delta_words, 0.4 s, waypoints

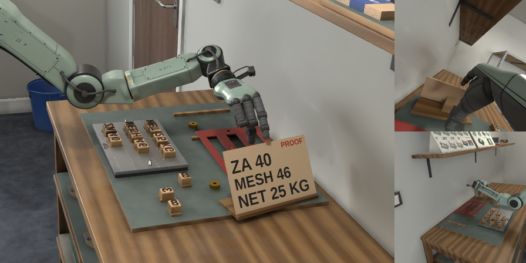R 185 670 1488, 35 83 -44, 19 -52 -83, 68, tips 20 -6 148, 20 109 150, 8 52 89, -14 48 80. Base. Camera 819, 2 41 91, 100 -5 0

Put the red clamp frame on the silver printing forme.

R left 19 down 57 away 93 tipaway 21 ccw 4 tipright 2 close 16t500511500i500487491m500500500r500500499 B500500500
